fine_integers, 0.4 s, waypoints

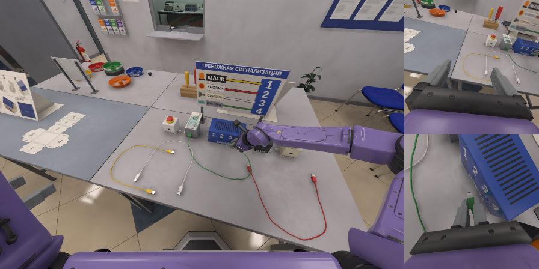R 552 -160 895, 41 33 -85, 81 -56 17, 15. L 267 472 1081, 89 -18 -43, -20 -98 -1, 94. Base. Head 0 49. Camera 127 0 1458, 66 0 -75, 0 -100 0
55166,-16009,89527,-25607,-14279,-8223,1472,26688,47158,108077,25581,-2661,16268,9400,0,0,0,2,8508

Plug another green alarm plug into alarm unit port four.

52870,-16576,92541,-29179,-7325,-8183,0,26745,47157,108057,25591,-2660,16255,9400,-8,1,-3,13,8502
